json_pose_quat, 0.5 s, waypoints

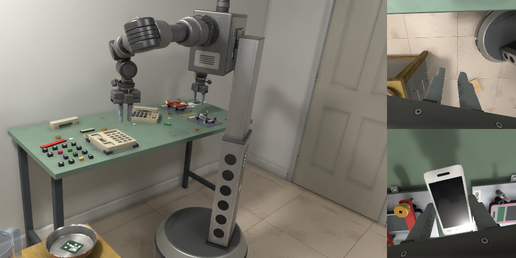R 267 -487 92, 0 0 -100, -95 31 0, 55. L 279 470 237, 0 0 -100, -65 -76 0, 23. Base. Camera -369 1586 692, 28 -89 -35, -94 -33 10
{"right": {"position": [0.267, -0.487, 0.092], "rotation": [0.000, 0.587, -0.810, 0.003], "gripper": 0.055}, "left": {"position": [0.279, 0.470, 0.237], "rotation": [0.002, 0.939, -0.344, -0.002], "gripper": 0.023}, "base": [0.000, 0.000, 0.000]}

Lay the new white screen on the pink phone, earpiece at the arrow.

{"right": {"position": [0.192, -0.396, 0.088], "rotation": [-0.002, 0.915, -0.403, -0.003], "gripper": 0.052}}
